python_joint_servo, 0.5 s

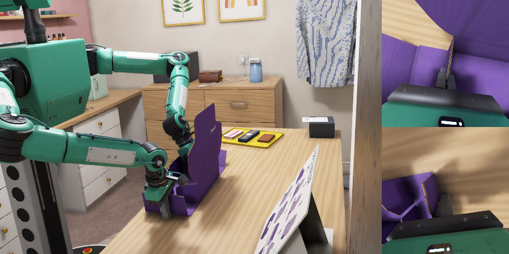R joints 75 42 -101 90 83 -60 50, 604 -219 14, 3 18 -98, -2 -98 -18, 0. L joints 82 30 -117 101 41 -58 94, 616 112 21, 50 -1 -87, -2 -100 0, 2. Torso joints 679. Base. Camera 1066 -1133 586, -35 89 -28, 94 34 -8
right.servo_j([1.306, 0.733, -1.765, 1.570, 1.455, -1.056, 0.876])
right.gripper.move(0.000)
left.servo_j([1.427, 0.517, -2.044, 1.764, 0.710, -1.013, 1.641])
left.gripper.move(0.002)
torso.move(0.679)
base.move(0.000, 0.000, 0.000)

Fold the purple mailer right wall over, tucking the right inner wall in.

right.servo_j([1.247, 0.841, -1.662, 1.671, 1.495, -0.852, 0.842])
left.servo_j([1.423, 0.515, -2.045, 1.759, 0.707, -1.009, 1.642])
left.gripper.move(0.000)
